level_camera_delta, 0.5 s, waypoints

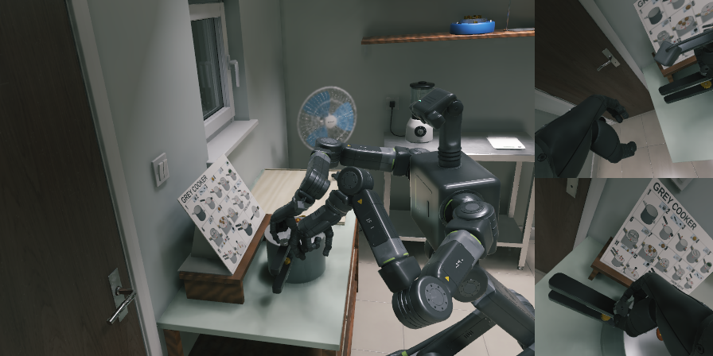R 2 708 1193, 0 100 -1, -93 1 36, 12, tips 15 27 124, 16 65 125, 6 44 63, -10 41 57, -22 41 52. L 77 608 956, 0 100 0, 100 0 4, 44, tips 15 -17 124, 24 -76 125, 6 -77 126, -10 -41 66, -21 -39 60. Base. Camera 911, -3 38 92, 100 7 0

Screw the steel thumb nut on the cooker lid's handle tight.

R500499501501505500503t500497500i500503500m500499501r500499501l500500500 L499500501500500500499t500500500i500500500m500501500r500500500l500500500 B500500500
